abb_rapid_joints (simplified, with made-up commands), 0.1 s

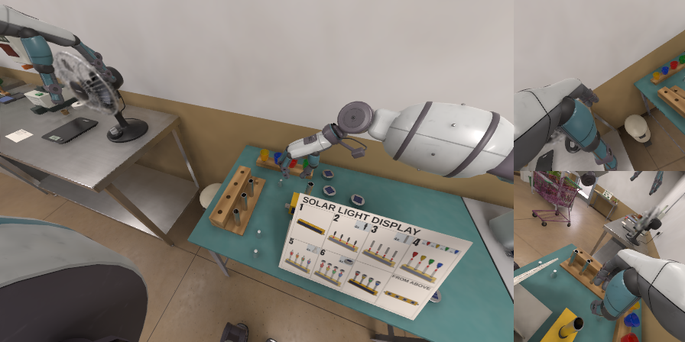R joints 102 37 -95 105 112 -53 -43, 581 39 224, -4 4 -100, -20 98 5, 34, tips 21 31 153, 34 85 155, 9 85 154. L joints 10 68 55 115 79 -104 7, 441 627 498, 0 0 -100, -100 -1 0, 119, tips 21 14 152, 30 -130 154, 6 -130 154. Torso joints 520. Base. Camera 159 27 691, 62 23 -75, 35 -94 0
T_ROB_R: MoveAbsJ [101.9,37.4,-94.6,105.5,111.7,-52.9,-43.3], v10, fine, tool0;
T_ROB_R: g_MoveTo 33.6;
T_ROB_R: Set_thumb [21.2,31.3,152.8];
T_ROB_R: Set_index [33.5,85.2,154.5];
T_ROB_R: Set_middle [8.7,85.4,154.1];
T_ROB_L: MoveAbsJ [10.3,68.0,54.8,115.3,79.0,-104.4,7.3], v10, fine, tool0;
T_ROB_L: g_MoveTo 119.0;
T_ROB_L: Set_thumb [21.4,13.6,151.9];
T_ROB_L: Set_index [29.9,-129.6,153.6];
T_ROB_L: Set_middle [5.8,-130.1,154.5];
Set_torso [520.3];
Set_base [0.0,0.0,0.0];

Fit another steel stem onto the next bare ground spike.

T_ROB_R: MoveAbsJ [101.9,32.1,-96.2,104.1,108.3,-49.9,-38.8], v300, fine, tool0;
T_ROB_R: Set_thumb [21.2,31.7,152.8];
T_ROB_R: Set_index [33.5,84.4,154.5];
T_ROB_R: Set_middle [8.7,85.4,154.0];
T_ROB_L: MoveAbsJ [10.3,67.9,54.9,115.4,79.0,-104.4,7.4], v20, fine, tool0;
Set_base [0.1,0.1,0.0];
